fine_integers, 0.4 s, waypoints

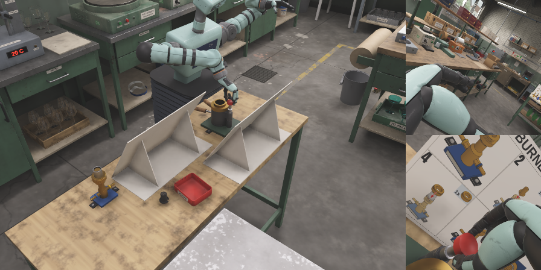R 529 -288 155, 0 0 -100, 100 -6 0, 17, tips 13 18 104, 13 60 106, 5 36 62. L 420 295 391, 88 -43 -20, -45 -89 -6, 81, tips 13 10 103, 18 -89 104, 3 -89 105. Base. Camera 1307 -1364 1000, -52 59 -62, 75 66 0
52886,-28817,15517,22823,21557,30,1728,1259,1829,10437,1256,5990,10570,542,3645,6200,42039,29548,39091,21805,-5757,18136,8060,1268,1027,10333,1783,-8897,10428,340,-8946,10526,0,0,0

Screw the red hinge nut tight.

52933,-28745,15576,23103,21270,10,0,1407,3480,10007,1525,4099,10004,543,3645,6000,42061,29664,39054,21808,-5785,18150,8060,1267,1024,10334,1784,-8896,10429,340,-8945,10527,21,46,5
